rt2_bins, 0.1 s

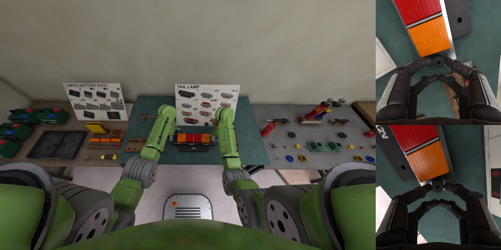R 499 -185 54, 0 0 -100, 94 -34 0, 23, tips 17 -20 146, 18 19 146, -18 7 142, -18 -8 142. L 513 106 52, 0 1 -100, -94 35 0, 23, tips 19 19 146, 18 -20 146, -18 -7 142, -18 7 142. Base. Head 0 57. Camera 103 -1 823, 54 0 -84, 0 -100 0

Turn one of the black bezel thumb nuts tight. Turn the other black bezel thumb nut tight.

0 129 128 128 128 128 142 207 128 128 128 128 128 128 128 128 128 128 128 128 128 128 129 128 128 128 203 128 129 129 128 127 128 128 127 128 128 128 128 128 128 128 128 128
